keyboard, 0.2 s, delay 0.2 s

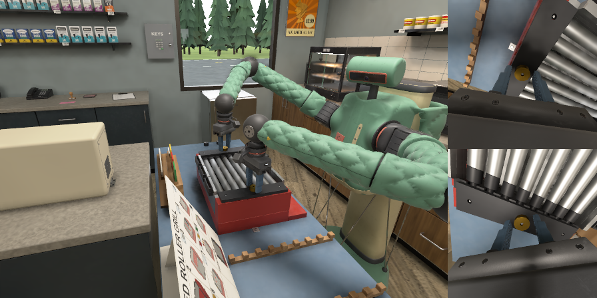R 3 452 1067, 0 100 0, -63 0 -78, 42. L 103 451 721, 0 100 0, -50 0 86, 42. Base. Camera 613, 0 40 92, 100 0 0

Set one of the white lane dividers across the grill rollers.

R> a32 r1 w11 e4 x4 L> d24 r11 s26
